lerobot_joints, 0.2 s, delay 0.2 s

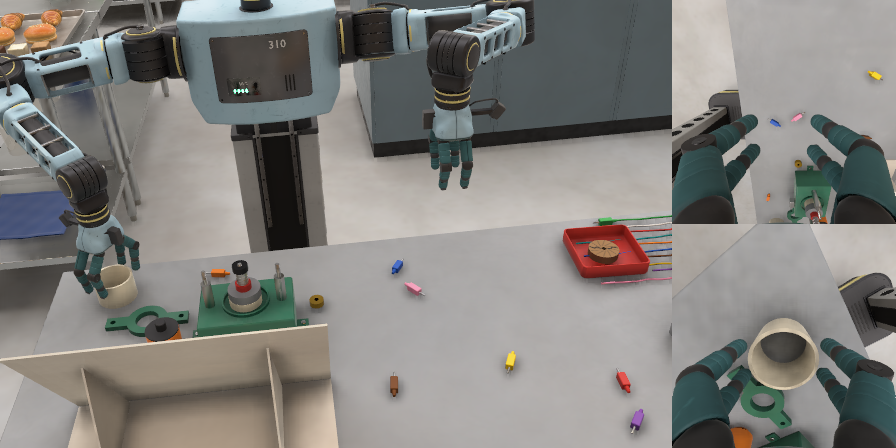R joints 94 79 -114 120 -99 73 74, 382 -326 53, -1 0 -100, -85 53 0, 76, tips 18 -46 131, 19 46 131, -19 45 132, -19 -46 131. L joints 114 75 -102 114 -80 98 39, 414 325 236, 0 0 -100, 100 0 0, 54, tips 19 35 131, 19 -35 131, -19 -35 131, -19 34 131. Torso joints 687. Base. Camera 1477 76 885, -82 3 -57, 8 99 -6
{"right_j1.pos": 94.5, "right_j2.pos": 78.9, "right_j3.pos": -114.1, "right_j4.pos": 120.0, "right_j5.pos": -99.3, "right_j6.pos": 72.8, "right_j7.pos": 74.4, "right_grip.pos": 68, "right_thumb_x.pos": 18.3, "right_thumb_y.pos": -46.0, "right_thumb_z.pos": 131.1, "right_index_x.pos": 18.6, "right_index_y.pos": 45.9, "right_index_z.pos": 131.2, "right_middle_x.pos": -18.6, "right_middle_y.pos": 45.2, "right_middle_z.pos": 131.6, "right_ring_x.pos": -18.6, "right_ring_y.pos": -45.6, "right_ring_z.pos": 131.1, "left_j1.pos": 114.2, "left_j2.pos": 75.1, "left_j3.pos": -101.8, "left_j4.pos": 114.3, "left_j5.pos": -79.6, "left_j6.pos": 98.0, "left_j7.pos": 39.3, "left_grip.pos": 48, "left_thumb_x.pos": 19.0, "left_thumb_y.pos": 35.3, "left_thumb_z.pos": 131.0, "left_index_x.pos": 18.6, "left_index_y.pos": -35.0, "left_index_z.pos": 130.6, "left_middle_x.pos": -18.6, "left_middle_y.pos": -34.9, "left_middle_z.pos": 131.3, "left_ring_x.pos": -18.6, "left_ring_y.pos": 34.5, "left_ring_z.pos": 130.7, "t1.pos": 686.8, "forward.pos": 0.0, "left.pos": 0.0, "turn_left.pos": 0.0}

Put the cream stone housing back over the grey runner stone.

{"right_j1.pos": 93.4, "right_j2.pos": 78.6, "right_j3.pos": -114.6, "right_j4.pos": 119.6, "right_j5.pos": -100.4, "right_j6.pos": 71.3, "right_j7.pos": 74.7, "right_grip.pos": 68, "right_thumb_x.pos": 18.3, "right_thumb_y.pos": -46.1, "right_thumb_z.pos": 131.2, "right_index_x.pos": 18.6, "right_index_y.pos": 46.6, "right_index_z.pos": 131.1, "right_middle_x.pos": -18.6, "right_middle_y.pos": 45.2, "right_middle_z.pos": 131.4, "right_ring_x.pos": -18.6, "right_ring_y.pos": -46.0, "right_ring_z.pos": 131.0, "left_j1.pos": 114.2, "left_j2.pos": 75.1, "left_j3.pos": -101.8, "left_j4.pos": 114.3, "left_j5.pos": -79.6, "left_j6.pos": 98.0, "left_j7.pos": 39.3, "left_grip.pos": 49, "left_thumb_x.pos": 19.0, "left_thumb_y.pos": 34.8, "left_thumb_z.pos": 131.1, "left_index_x.pos": 18.6, "left_index_y.pos": -35.1, "left_index_z.pos": 130.5, "left_middle_x.pos": -18.6, "left_middle_y.pos": -34.9, "left_middle_z.pos": 131.4, "left_ring_x.pos": -18.6, "left_ring_y.pos": 34.6, "left_ring_z.pos": 130.7, "t1.pos": 686.8, "forward.pos": 0.0, "left.pos": 0.0, "turn_left.pos": 0.0}
